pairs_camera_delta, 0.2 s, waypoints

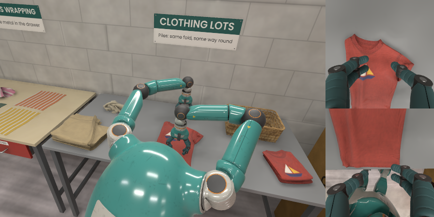R 79 218 998, -4 86 52, 98 13 -13, 48, tips 0 -33 146, 12 32 147, -12 32 146. L 142 37 1294, -5 85 52, 98 14 -13, 47, tips 0 33 145, 12 -32 147, -12 -32 147. Base. Camera 828, 4 -85 -52

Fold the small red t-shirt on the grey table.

R: position x=+1 y=+0 z=+0 rotation rx=+0.0 ry=+0.0 rz=+0.0 grip=+1 thumb thumb_x=+0 thumb_y=+0 thumb_z=+0 index index_x=+0 index_y=+0 index_z=+0 middle middle_x=+0 middle_y=+0 middle_z=+0 | L: position x=+0 y=+1 z=+0 rotation rx=-0.2 ry=+0.7 rz=-0.1 thumb thumb_x=+0 thumb_y=+0 thumb_z=+0 index index_x=+0 index_y=+0 index_z=+0 middle middle_x=+0 middle_y=+0 middle_z=+0 | base forward=+1 left=+3 turn_left=-3.0
